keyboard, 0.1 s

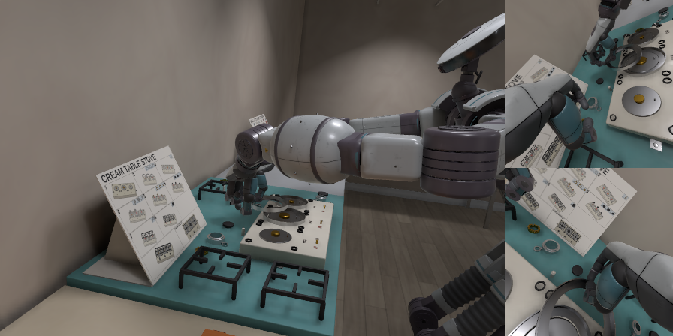R 21 449 1296, 2 100 0, -100 2 3, 0, tips 24 48 133, 28 66 135, 9 56 79. L -6 390 1046, 0 100 0, 43 0 -90, 11, tips 24 -36 133, 26 -81 135, 9 -54 93. Base. Camera 532, 2 24 97, 100 -8 0

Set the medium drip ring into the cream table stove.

R> d3 s24 e1 L> a7 s21 e2
